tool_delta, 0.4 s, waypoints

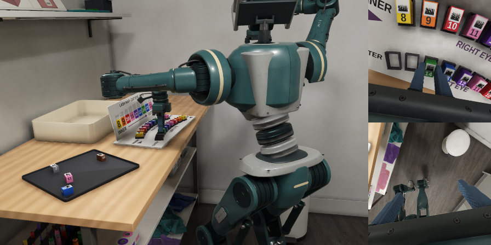R 350 179 1649, 0 100 0, 89 0 46, 110. L -116 456 1413, -1 100 0, 16 0 99, 19. Base. Camera 1314, -1 29 96, 100 4 0

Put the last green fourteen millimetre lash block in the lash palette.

L500500502500500500510 B500500500
